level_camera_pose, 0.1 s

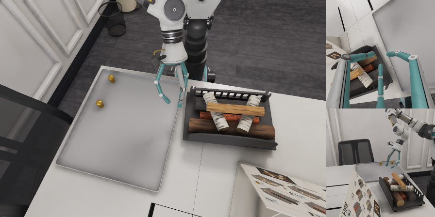R 11 547 311, 4 87 -50, -34 48 81, 42, tips 0 -27 200, 24 14 199, -24 14 199. Base. Camera 694, -6 89 46, 100 7 0
R503637328504587450466548581042t500500500i500500500m500500500 B500500500

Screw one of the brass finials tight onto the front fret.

R483637326504585447445546569042t500500499m500499500
